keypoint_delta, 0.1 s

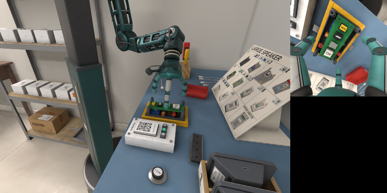R 100 303 558, 0 100 0, 23 0 97, 134, tips 0 -75 153, 65 38 153, -65 38 153. Base. Camera 1239, 0 48 88, 100 0 0

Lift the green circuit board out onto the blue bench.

R500502500500499495501500504t500500500i500500500m500500500
